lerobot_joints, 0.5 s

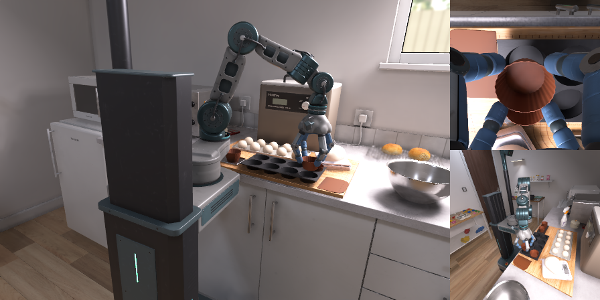R joints -12 80 11 112 0 56 -109, 353 -286 953, 0 0 -100, 75 66 0, 65, tips 0 -41 157, 41 0 158, 0 42 158, -43 0 158. Torso joints 581. Base. Camera -632 -446 1281, 85 43 -31, 46 -89 2
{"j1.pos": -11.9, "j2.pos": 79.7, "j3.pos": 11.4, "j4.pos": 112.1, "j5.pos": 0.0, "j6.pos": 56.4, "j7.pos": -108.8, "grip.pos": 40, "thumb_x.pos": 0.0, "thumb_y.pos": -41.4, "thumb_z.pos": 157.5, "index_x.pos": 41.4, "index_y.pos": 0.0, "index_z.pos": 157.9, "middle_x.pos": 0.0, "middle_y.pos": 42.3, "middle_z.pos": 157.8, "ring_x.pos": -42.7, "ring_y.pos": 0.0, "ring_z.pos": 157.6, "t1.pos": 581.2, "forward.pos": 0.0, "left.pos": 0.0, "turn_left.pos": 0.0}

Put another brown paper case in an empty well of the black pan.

{"j1.pos": -12.1, "j2.pos": 79.8, "j3.pos": 12.2, "j4.pos": 113.0, "j5.pos": 0.1, "j6.pos": 54.9, "j7.pos": -108.8, "grip.pos": 31, "thumb_x.pos": 0.0, "thumb_y.pos": -40.0, "thumb_z.pos": 157.0, "index_x.pos": 39.2, "index_y.pos": 0.0, "index_z.pos": 157.1, "middle_x.pos": 0.0, "middle_y.pos": 40.0, "middle_z.pos": 157.0, "ring_x.pos": -40.6, "ring_y.pos": 0.0, "ring_z.pos": 157.3, "t1.pos": 581.1, "forward.pos": 0.0, "left.pos": 0.0, "turn_left.pos": 0.0}
